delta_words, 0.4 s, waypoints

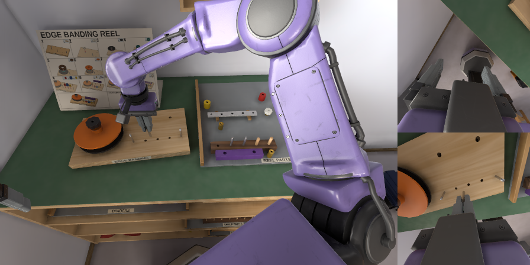R -166 471 390, 1 100 0, 100 -1 2, 7. L -432 431 104, 0 100 0, 85 0 52, 94. Base. Head -31 52. Camera 1382, 0 79 61, 100 0 0

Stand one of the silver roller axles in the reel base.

R left 24 down 19 away 2 ccw 1 tipleft 1 close 7 L right 1 B500500500 E499500
